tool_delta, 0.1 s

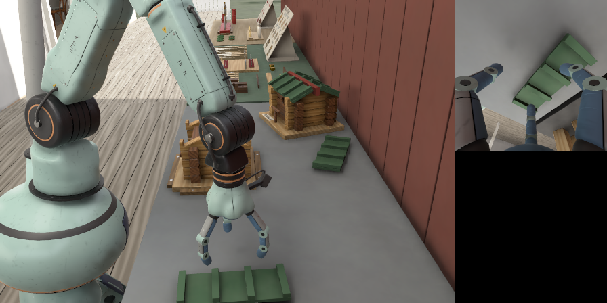R -16 530 670, -1 100 2, 14 2 -99, 104, tips 0 -60 147, 52 30 147, -52 30 147. Base. Camera 604, -2 43 90, 100 5 0

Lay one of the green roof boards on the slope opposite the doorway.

R499524510499501508501t500500500i500500500m501499500 B500500500
